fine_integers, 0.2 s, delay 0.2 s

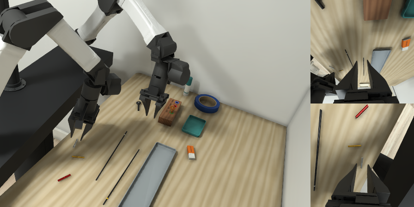R 249 -82 47, -18 -8 -98, -97 -17 19, 30. L 456 83 97, -3 -42 -91, 100 -5 -1, 27. Camera 590 -714 730, -13 80 -59, 95 27 16
24950,-8229,4740,22756,-19041,-1291,2960,45558,8283,9711,20348,19442,-4582,2688

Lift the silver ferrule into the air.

24892,-7967,4608,22836,-19035,-1344,2278,45559,8288,9709,20315,19427,-4629,2698
